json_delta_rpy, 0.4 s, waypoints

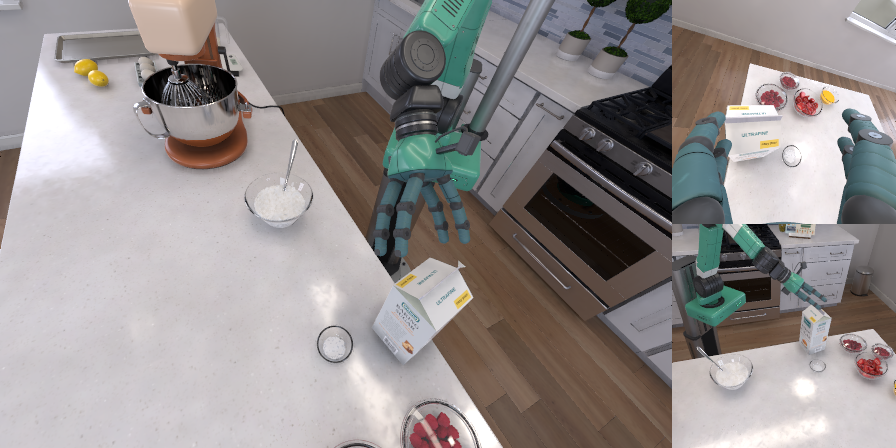R 642 15 307, 68 38 -63, 68 -65 34, 126, tips 18 -74 147, 18 74 147, -18 74 147, -18 -74 147. Camera 942 -56 652, -62 -14 -77, -32 94 9

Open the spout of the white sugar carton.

{"arm": {"position": {"x": 8.3, "y": 9.2, "z": -12.0}, "rotation": {"roll": -0.1, "pitch": -0.1, "yaw": 0.1}, "index": {"index_x": 0.0, "index_y": -0.1, "index_z": 0.0}, "middle": {"middle_x": 0.0, "middle_y": -0.1, "middle_z": 0.0}, "ring": {"ring_x": 0.0, "ring_y": 0.1, "ring_z": 0.0}}}
